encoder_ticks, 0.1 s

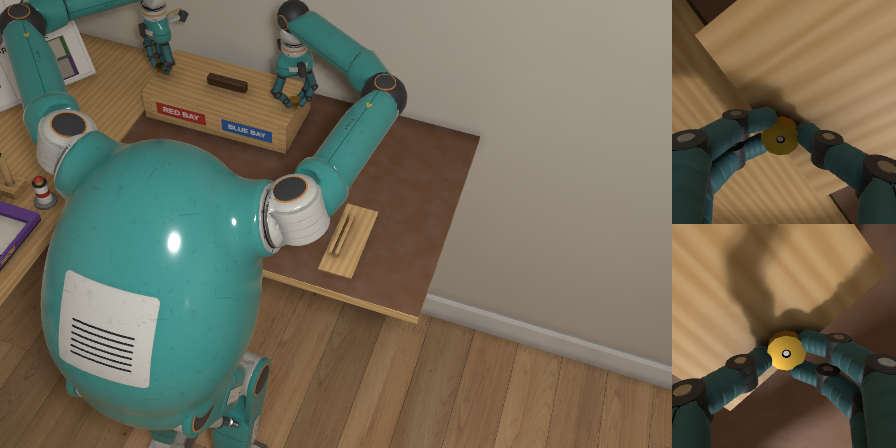R joints 119 43 -73 80 95 -94 106, 566 -46 102, 0 -1 -100, 74 -67 1, 14, tips 0 -16 144, 12 18 146, -12 12 144. L joints 114 77 -79 89 -80 89 -88, 567 302 101, 0 0 -100, -58 -81 0, 16, tips 0 17 144, 12 -13 144, -12 -18 146. Torso joints 359. Base. Camera -805 -577 1349, 63 19 -75, 33 -94 4
3400,2535,1216,2960,3125,976,3253,14,0,-16,144,12,18,146,-12,12,144,3347,2925,1152,3063,1141,3060,1052,16,0,17,144,12,-13,144,-12,-18,146,359,0,0,2048

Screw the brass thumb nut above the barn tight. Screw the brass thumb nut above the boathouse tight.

3406,2530,1211,2948,3129,977,3441,0,0,4,134,12,0,138,-12,1,140,3342,2926,1161,3064,1138,3066,871,1,0,-6,132,12,2,137,-12,4,137,359,0,0,2048
